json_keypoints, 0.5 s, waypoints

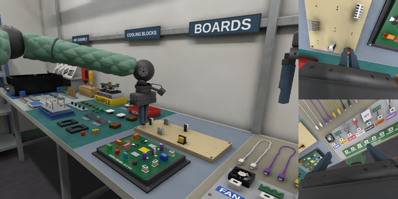R 740 8 231, 0 0 -100, 0 -100 0, 110. L 681 554 38, 0 0 -100, -96 -29 0, 7. Camera 332 -116 308, 48 85 -23, 87 -49 1
{"right": {"points": [740.3, 8.1, 350.9, 740.0, 72.9, 230.8, 740.0, -57.1, 231.0]}, "left": {"points": [681.3, 554.5, 157.6, 668.3, 550.3, 37.6, 694.0, 558.0, 37.5]}}

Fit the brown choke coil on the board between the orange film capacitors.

{"right": {"points": [740.0, 8.0, 351.2, 739.8, 72.9, 231.1, 739.8, -57.1, 231.2]}, "left": {"points": [616.0, 499.2, 187.6, 606.4, 496.0, 67.6, 625.6, 501.8, 67.6]}}
